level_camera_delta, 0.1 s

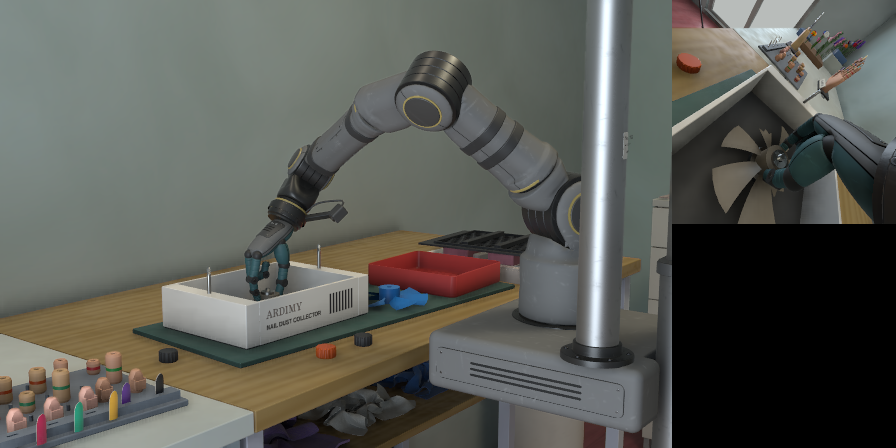R -111 332 1422, 0 100 0, -75 0 -67, 18, tips 13 17 104, 12 58 106, 6 36 56. Base. Camera 385, 0 15 99, 100 1 0

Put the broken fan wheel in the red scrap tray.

R500478500500500500485t501516496i503482495m500500497
